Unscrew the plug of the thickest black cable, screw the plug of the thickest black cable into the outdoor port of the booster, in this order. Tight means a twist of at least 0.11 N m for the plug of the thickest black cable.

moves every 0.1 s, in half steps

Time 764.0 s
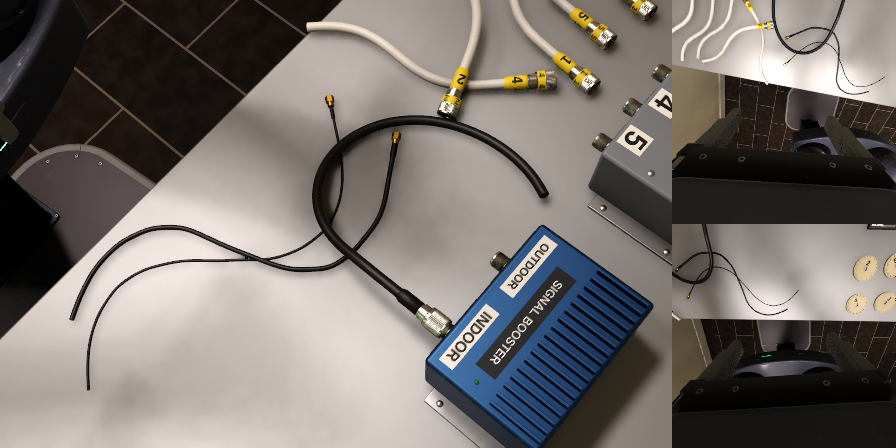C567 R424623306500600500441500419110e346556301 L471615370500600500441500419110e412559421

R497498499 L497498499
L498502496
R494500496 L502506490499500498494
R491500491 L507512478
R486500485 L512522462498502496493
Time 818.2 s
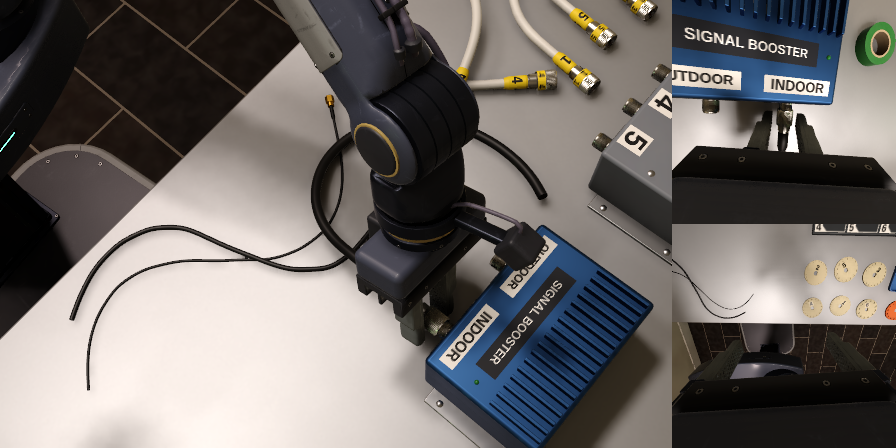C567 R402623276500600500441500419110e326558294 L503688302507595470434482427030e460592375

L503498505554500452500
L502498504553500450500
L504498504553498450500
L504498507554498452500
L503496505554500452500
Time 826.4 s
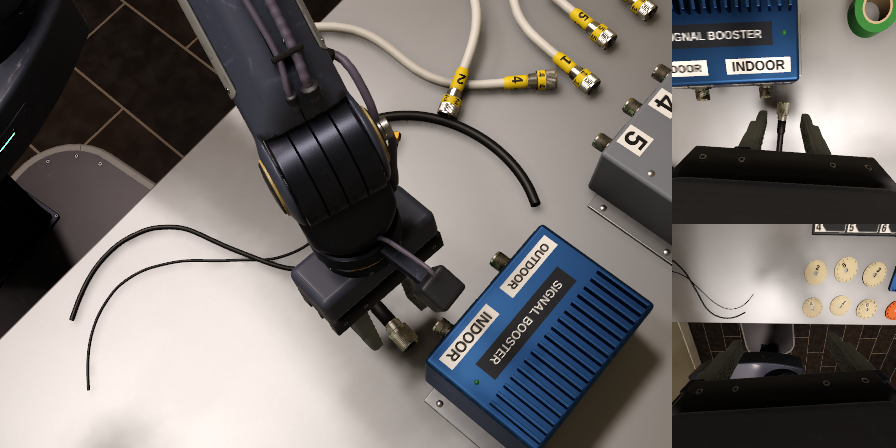C567 R402623276500600500441500419110e326558294 L496684302517597481424500435043e453586371

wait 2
L498510501
L500522500
L503532501
L504534498499502498500
L503530496
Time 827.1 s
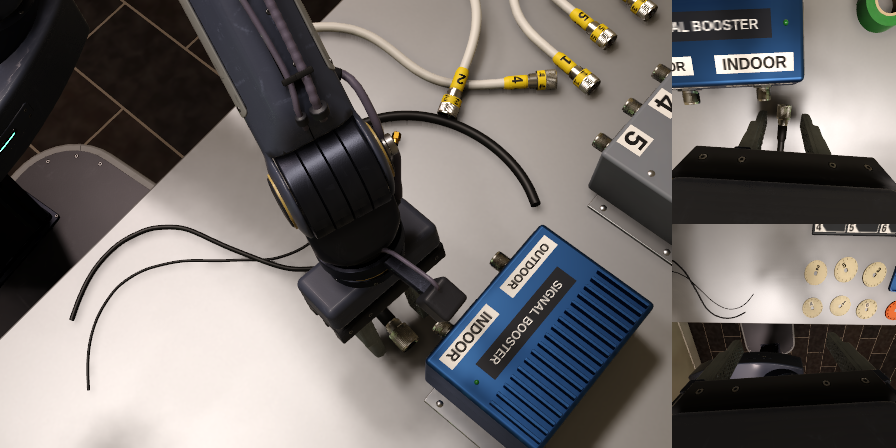C567 R402623276500600500441500419110e326558294 L497691301517597481424500435043e455589368

L503524496
L502512499
hold
L498498501
L498498501500500500460
L498500501500500500460
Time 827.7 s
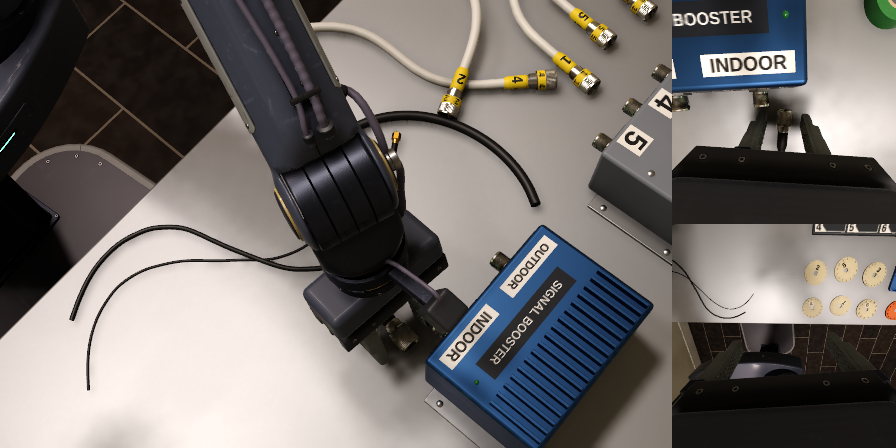C567 R402623276500600500441500419110e326558294 L497694301517597480424500435043e456591367

L498500501500500500460
hold
L498498501500500500465
hold
hold
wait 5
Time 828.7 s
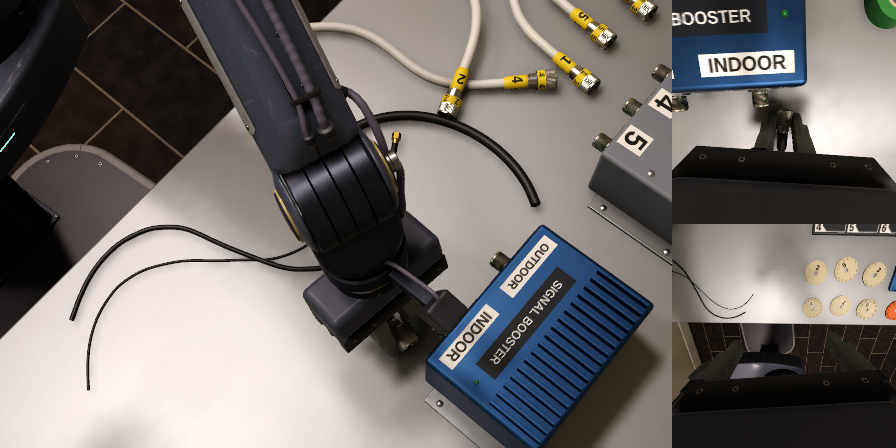C567 R402623276500600500441500419110e326558294 L497694300517597481424500435019e456591367

L499494503498498501500
L499490503495494503500
L499482503491494505500
L500474504490494507500
L505466509488494511500
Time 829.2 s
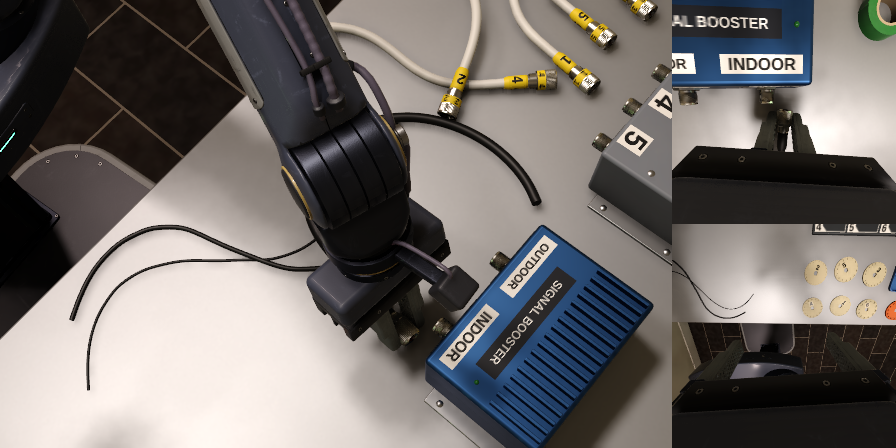C567 R402623276500600500441500419110e326558294 L497690301514596475427493432019e456589371

L505460511483492515500
L507452514480492517500
L507450514479494520500
L512450514479494520500
L514452515478494518500
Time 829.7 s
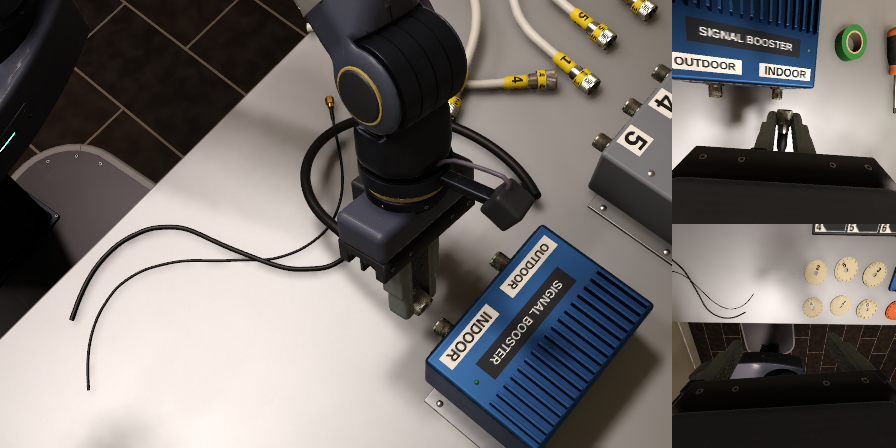C567 R402623276500600500441500419110e326558294 L500678304500591458435468431019e460589386

L515452517478494518500
L517452520478494518500
L518452522478496518500
L520450521480498517500
L521448523480500517500e515524542
